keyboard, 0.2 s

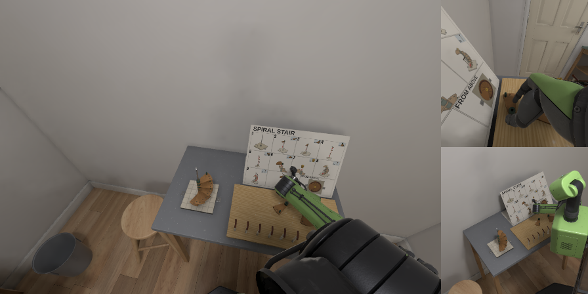R 385 735 386, 23 89 40, 87 -1 -49, 18, tips 15 24 125, 15 69 125, 6 44 74, -10 40 66. Base. Head -29 46. Camera 775, 0 72 70, 100 0 0

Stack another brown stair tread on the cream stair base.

> f7 k1 j1
